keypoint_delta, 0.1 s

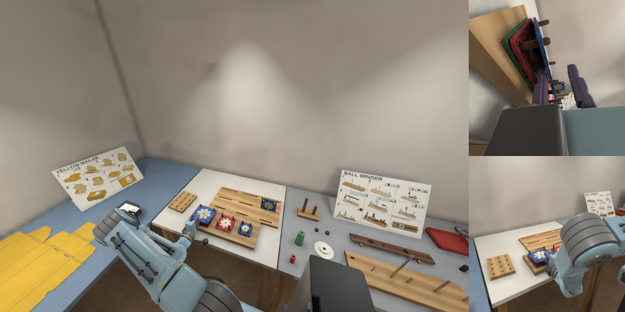R -204 762 589, 34 1 94, 0 -100 1, 30. Base. Camera 818, 0 50 87, 100 0 0

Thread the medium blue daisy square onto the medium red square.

R497499493 B500500500
